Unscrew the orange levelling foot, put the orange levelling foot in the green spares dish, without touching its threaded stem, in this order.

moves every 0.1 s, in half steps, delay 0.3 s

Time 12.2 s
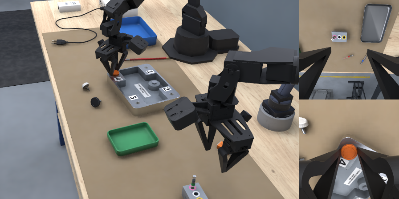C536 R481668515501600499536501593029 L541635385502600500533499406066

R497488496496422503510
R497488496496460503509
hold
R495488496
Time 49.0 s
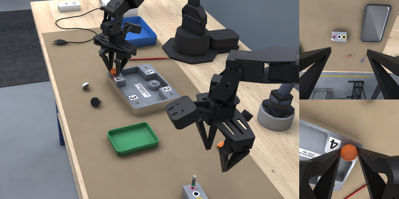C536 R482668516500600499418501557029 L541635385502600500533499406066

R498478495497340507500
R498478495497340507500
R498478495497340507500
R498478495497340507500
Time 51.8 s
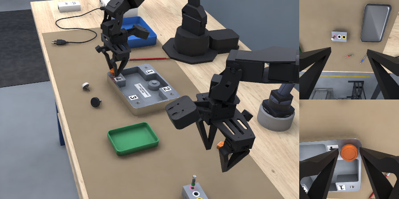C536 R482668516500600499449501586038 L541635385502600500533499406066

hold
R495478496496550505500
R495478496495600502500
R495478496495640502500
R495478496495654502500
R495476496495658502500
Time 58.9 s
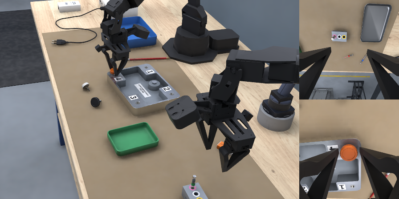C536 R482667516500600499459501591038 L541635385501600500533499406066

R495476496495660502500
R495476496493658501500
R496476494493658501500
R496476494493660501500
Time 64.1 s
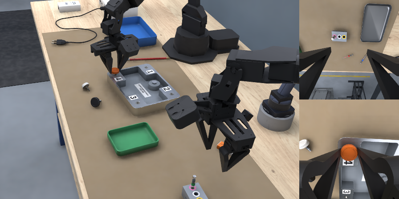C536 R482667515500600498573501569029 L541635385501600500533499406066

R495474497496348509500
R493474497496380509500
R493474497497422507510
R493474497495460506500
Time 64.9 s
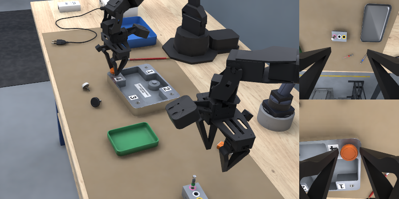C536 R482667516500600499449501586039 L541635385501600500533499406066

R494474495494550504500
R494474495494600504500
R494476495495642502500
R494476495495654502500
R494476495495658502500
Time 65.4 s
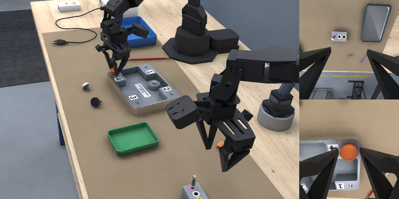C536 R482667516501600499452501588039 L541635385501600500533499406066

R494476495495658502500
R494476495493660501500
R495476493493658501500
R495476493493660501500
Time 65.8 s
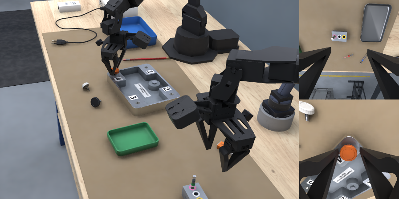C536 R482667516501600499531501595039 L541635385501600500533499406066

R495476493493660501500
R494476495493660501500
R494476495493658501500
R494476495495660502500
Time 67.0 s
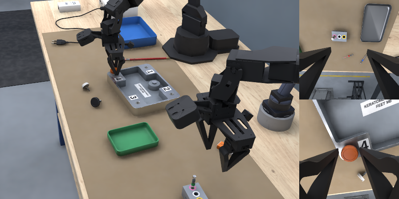C536 R482667516500600498513498401039 L541635385501600500533499406066

R494476495493660501500
R494476495493660501500
R494476495495660502500
R494476495495660502500
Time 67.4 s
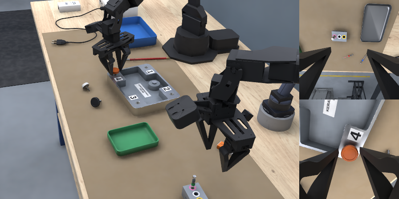C536 R482667516501600498431499428039 L541635385501600500533499406066

R494476495495652502500
R494476495494618504500
R494476495494578504483
R494476495494540504500
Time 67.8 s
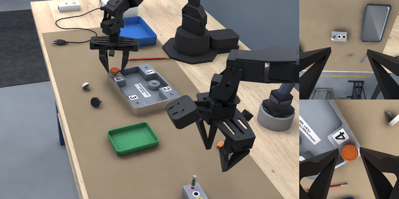C536 R482667516500600498400501509039 L541635385501600500533499406066

hold
hold
R494476495495496506500
R494476495495454506500
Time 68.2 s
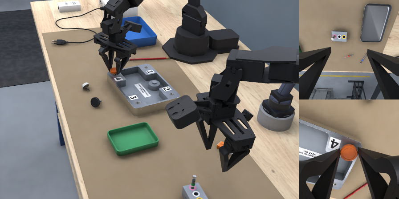C536 R482667516500600499418501558032 L541635385501600500533499406066

R494476495496404509490
R495476496496364509500
R495476496496346509500
R495476496496340509500
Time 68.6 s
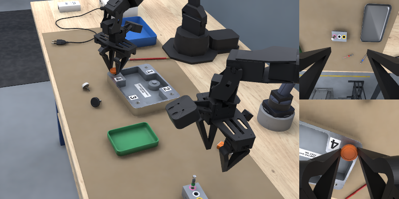C536 R482667516500600498418501557029 L541635385501600500533499406066

R496476494497340510500
R496476494497342510500
R496476494497342510500
R496476494497340510500
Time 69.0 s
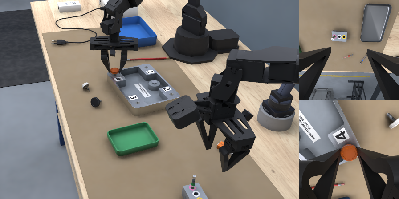C536 R481667516500600498402500480029 L541635385501600500533499406066

R496476494497340510500
R498476495497340510500
R497476496498340508500
R497476496498340508500
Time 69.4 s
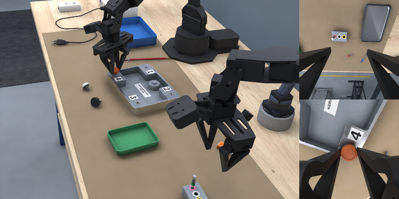C536 R481667516500600498454498411029 L541635385501600500533500406066

R497476496498340508500
R497476496498340508500
R497476496498340508500
R497476496498340508500
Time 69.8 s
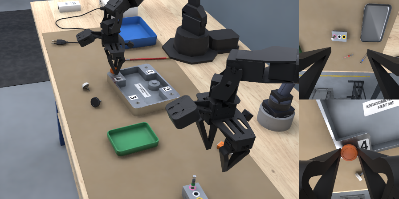C536 R481667516500600498541499409029 L541635385501600500533500406066

R496476498498340508500
R496474498498340508500
R496476498498340508500
R496476498497342510500
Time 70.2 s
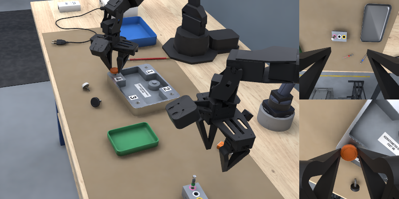C536 R481667515500600498597500475029 L541635385501600500533500406066

R495476497497342510500
R495476497497342510500
R495476497497342510500
R495476497497342510500
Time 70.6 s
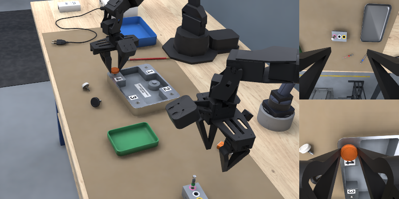C536 R482667515500600498580501560029 L541635385501600500533500406066

R495476497496346509500
R495476496496380509500
R495476496495422506510
R494476495495462506500
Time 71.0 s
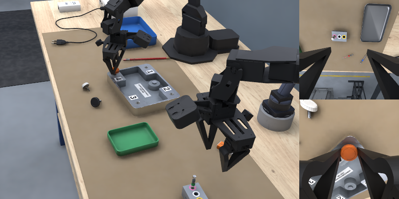C536 R482667516500600499503501600029 L541635385501600500533500406066

hold
R494476495495494506500
hold
hold
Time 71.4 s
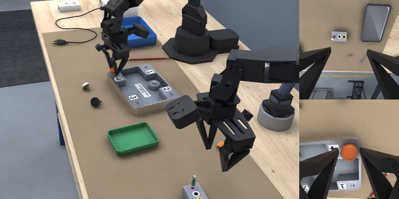C536 R482667516500600498450502587039 L541635385501600500533500406066

R494476495494548504500
R494476495494598504500
R493476497493642501500
R493476497493656501500
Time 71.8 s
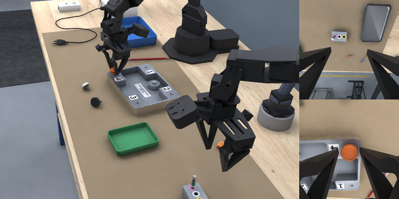C536 R482667516500600498448502586039 L541635385501600500533500406066

R493476497493658501500
R494476495493660501500
R494476495493660501500
R494476495493660501500
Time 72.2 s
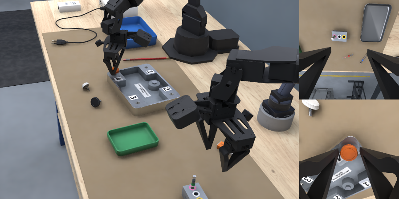C536 R482667516500600498520502598039 L541635385501600500533500406066

R494476495493658501500
R494476495493660501500
R494476495493660501500
R493476497493660501500
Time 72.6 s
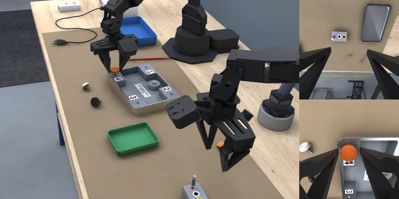C536 R482667516500600498584501555039 L541635385501600500533500406066

R494476495493660501500
R494476495493660501500
R494476495493660501500
R494476495493660501500
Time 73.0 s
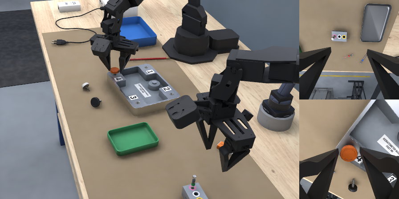C536 R482667516500600498591499459039 L541635385501600500533500406066

R494476495493658501500
R494476495493658501500
R494476495493658501500
R494476495493660501500
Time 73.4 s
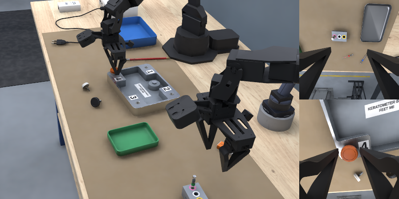C536 R482667516500600498524498403039 L541635385501600500533500406066

R494476495493660501500
R494476495493660501500
R494476495493660501500
R494476495493660501500
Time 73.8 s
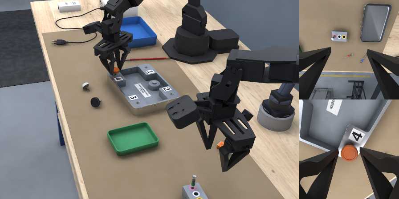C536 R482667516500600498439499421039 L541635385501600500533500406066

R494476495493660501500
R495476496493652501500
R495476496495618502500
R495476496494578504483
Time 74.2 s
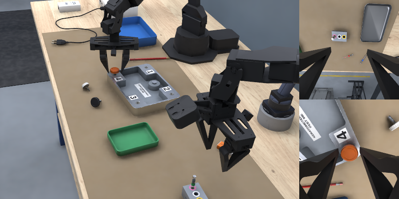C536 R482666516500600498400500498039 L541635385501600500533500406066

R495476496496540505500
hold
hold
R495476496495494506500
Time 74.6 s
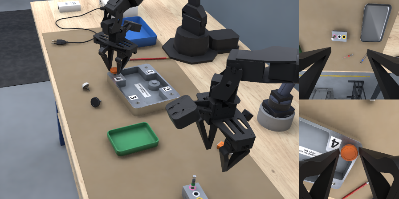C536 R482666516500600498418501558031 L541635385501600500533500406066

R495476496495452506500
R495476496497402507490
R495474496496362509500
R495476496497346510500
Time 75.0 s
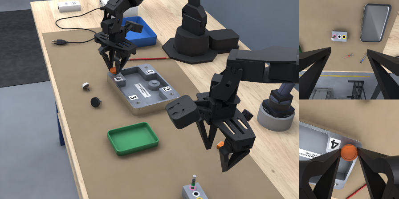C536 R482666516500600498420501560029 L541635385501600500533500406066

R495476496497342510500
R495476496497342510500
R495476496497340510500
R495476496497340510500
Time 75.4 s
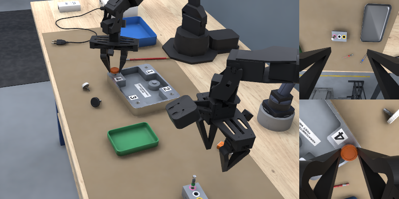C536 R482666516500600498400500492029 L541635385501600500533500406066

R495476496497340510500
R495476496497340510500
R495476496498340508500
R497474496498340508500
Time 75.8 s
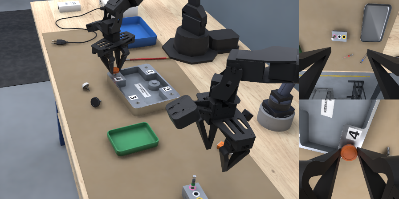C536 R481666516500600498444498417029 L541635385501600500533500406066

R497474496498340508500
R497476496498340508500
R497476496498340508500
R497476496498342508500
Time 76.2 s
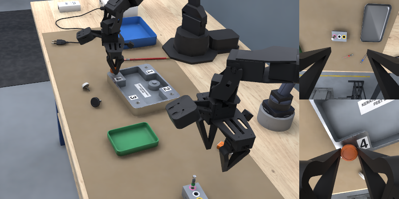C536 R481666516500600498520498402029 L541635385501600500533500406066

R496476498498342508500
R496476498498340508500
R495474497498340508500
R495474497498342508500
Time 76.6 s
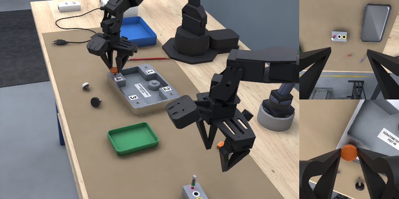C536 R481666515500600498593500464029 L541635385501600500533500406066

R495474497497342510500
R495474497497342510500
R495474497497342510500
R495474497497340510500
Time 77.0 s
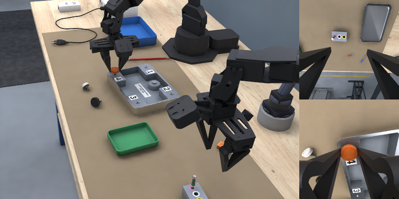C536 R482666515500600498591501541029 L541635385501600500533500406066

R493474497497340510500
R493474497497348510500
R494474495496382509500
R494474495497422507510
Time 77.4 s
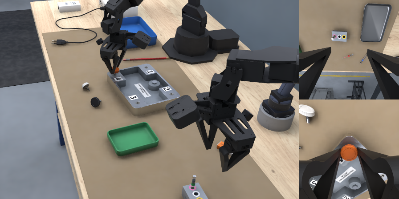C536 R482666516500600498514502599029 L541635385501600500533500406066

R494476495495460506500
hold
hold
hold
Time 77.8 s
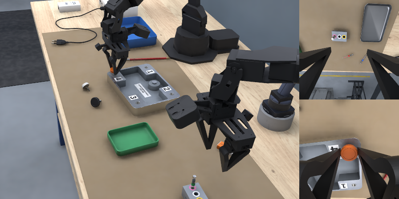C536 R482666516500600498452501588035 L541635385501600500533500406066

hold
R494476495494548504500
R494476495494598504500
R493476497493640501500
R493476497493656501500
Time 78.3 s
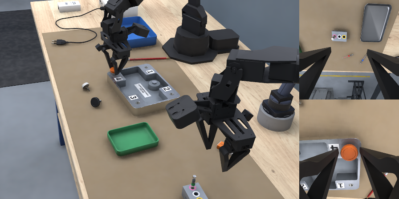C536 R482666516500600498448502586039 L541635385501600500533500406066

R493476497493658501500
R494476495493660501500
R494476495493660501500
R494476495493660501500
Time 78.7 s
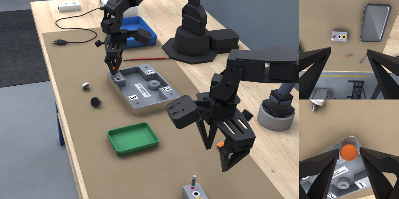C536 R482666516500600498509502600039 L541635385501600500533500406066

R494476495493660501500
R494476495493658501500
R494476495493658501500
R494476495493658501500
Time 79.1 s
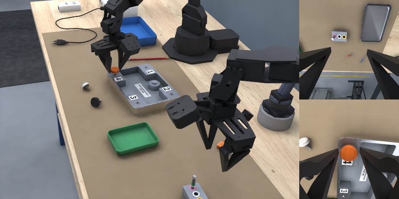C536 R482666516500600498584501555039 L541635385501600500533500406066

R494476495493660501500
R494476495493660501500
R494476495493660501500
R494476495493660501500
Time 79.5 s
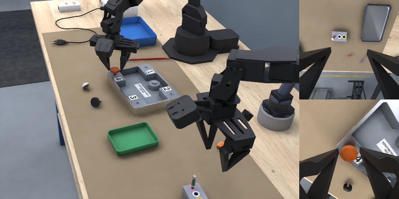C536 R482666516500600498598499480039 L541635385501600500533500406066

R494476495493660501500
R494476495493660501500
R494476495493658501500
R494476495493658501500
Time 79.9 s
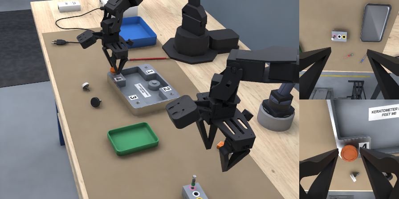C536 R482666516500600498535498406039 L541635385501600500533500406066

R494476495493658501500
R494476495493660501500
R494476495493660501500
R494476495493660501500
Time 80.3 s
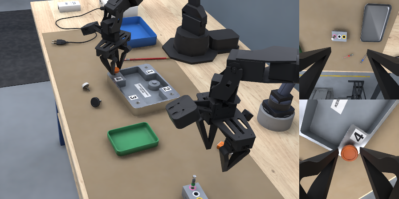C536 R482666516500600498449499414039 L541635385501600500533500406066

R494476495493660501500
R494476495493654501500
R494476495495618502500
R494476495494578504483
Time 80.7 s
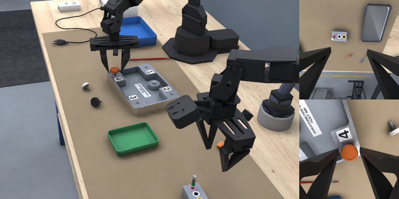C536 R482666516500600498401500487039 L541635385501600500533500406066

R494476495496540505500
hold
hold
R494476495495494506500
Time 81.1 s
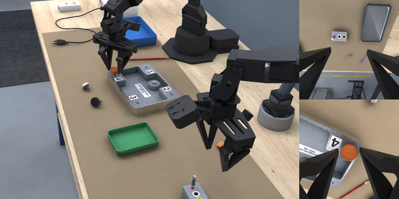C536 R482666516500600498417501555037 L541635385501600500533500406066

R494476495495452506500
R494476495496402509490
R494476495496364509500
R494476495497346510500
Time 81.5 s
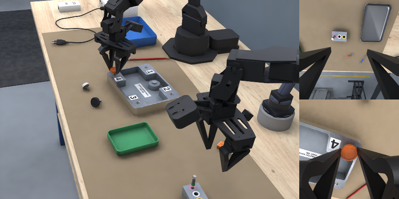C536 R482666516500600498421501561029 L541635385501600500533500406066

R494476495497342510500
R494476495497340510500
R494476495497340510500
R495476496497340510500
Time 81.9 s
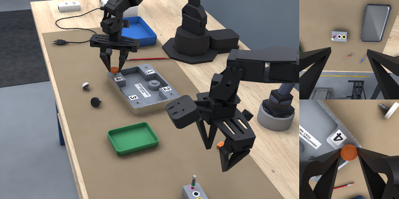C536 R482666516500600498400500503029 L541635385501600500533500406066

R495476496497340510500
R495476496497340510500
R495476496497340510500
R495476496498342508500
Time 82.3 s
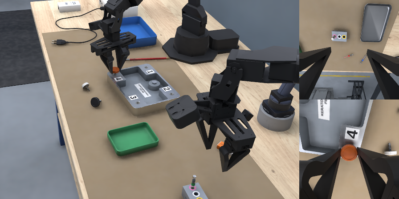C536 R481666516500600498435498424029 L541635385501600500533500406066

R495476496498340508500
R497476496498340508500
R497476496498340508500
R496476498498342508500
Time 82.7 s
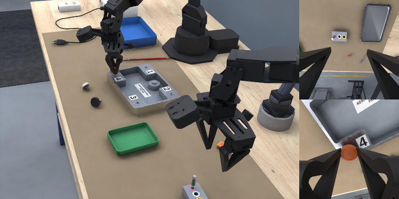C536 R481666516500600498508498400029 L541635385501600500533500406066

R496476498498342508500
R495476497498342508500
R495476497497342510500
R495476497497342510500
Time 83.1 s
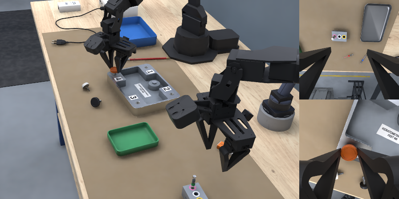C536 R481666515500600498589499454029 L541635385501600500533500406066

R495476497497342510500
R495476497497340510500
R495476497497340510500
R495476497497340510500
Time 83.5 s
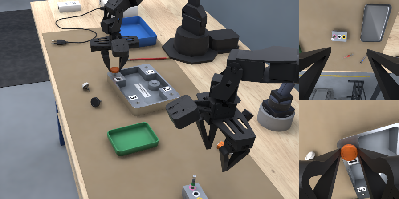C536 R482666515500600498591501541029 L541635385501600500533500406066

R493476497497340510500
R493476497497348510500
R493476497496380509500
R493476497497422507510
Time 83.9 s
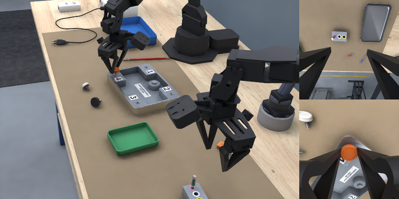C536 R482666516500600498525502597029 L541635385501600500533500406066

R493476497495460506500
hold
R494476495
hold
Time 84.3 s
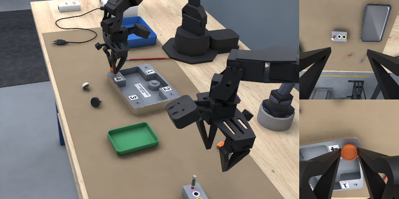C536 R482666516500600498455502589029 L541635385501600500533500406066

hold
R494476495496550505500
R494476495494600504500
R494476495495640502500
R494476495493652501500
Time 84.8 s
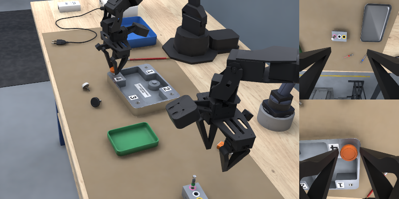C536 R482666516500600498448502586039 L541635385501600500533500406066

R494476495493656501500
R494476495493658501500
R494476495493660501500
R494476495493660501500
